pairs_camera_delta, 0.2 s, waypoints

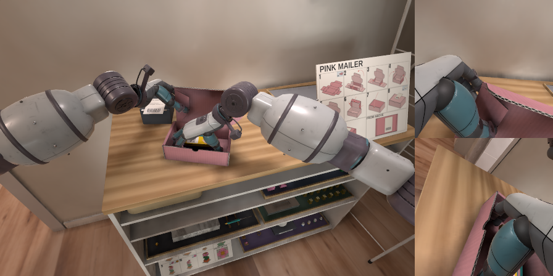R -31 50 696, 0 69 73, -99 -11 11, 119, tips 22 -18 150, 30 134 151, 6 134 152. L -94 -124 723, 73 35 59, 29 62 -73, 52, tips 22 -21 154, 30 -94 154, 6 -93 155. Base. Head 4 41. Camera 511, 0 -76 -65

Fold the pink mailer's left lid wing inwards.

R: position x=+3 y=+13 z=+11 rotation rx=-1.6 ry=+2.1 rz=-2.6 thumb thumb_x=+0 thumb_y=+1 thumb_z=+0 index index_x=+0 index_y=+0 index_z=+0 middle middle_x=+1 middle_y=-8 middle_z=+3 | L: position x=-28 y=+14 z=-16 rotation rx=+0.0 ry=-0.1 rz=-0.1 grip=-4 thumb thumb_x=+0 thumb_y=-3 thumb_z=+0 index index_x=+0 index_y=+0 index_z=+0 middle middle_x=+0 middle_y=+0 middle_z=+0 | base forward=+0 left=+0 turn_left=+0.0 | head pan=+0.1 tilt=+0.0
